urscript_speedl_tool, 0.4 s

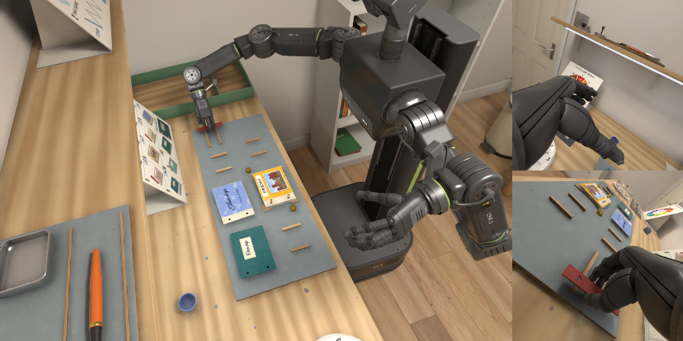R -250 911 1014, 1 100 -5, 32 -5 -94, 16, tips 13 24 105, 20 53 105, 5 53 105, -8 34 52, -18 33 47. L 142 536 338, -85 41 33, 39 8 92, 81, tips 13 10 103, 18 -89 104, 3 -90 105, -11 -90 102, -24 -88 86. Base. Camera 946, -6 76 64, 100 7 0

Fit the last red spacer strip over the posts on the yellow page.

speedl(in_tool([0.001, 0.003, -0.045, 0.00, 0.00, 0.00]), a=5) # right
rq_move(250) # right
set_thumb([0.000, 0.000, 0.000]) # right
set_index([0.000, 0.000, 0.000]) # right
set_middle([0.000, 0.000, 0.000]) # right
set_ring([0.000, 0.001, -0.003]) # right
set_little([-0.001, 0.003, -0.005]) # right
speedl(in_tool([0.000, 0.000, 0.000, 0.00, 0.00, 0.00]), a=5) # left
rq_move(0) # left
set_thumb([0.000, 0.000, 0.000]) # left
set_index([0.000, 0.000, 0.000]) # left
set_middle([0.000, 0.000, 0.000]) # left
set_ring([0.000, 0.000, 0.000]) # left
set_little([0.000, 0.000, 0.000]) # left
set_base([0.000, 0.000, 0.000])
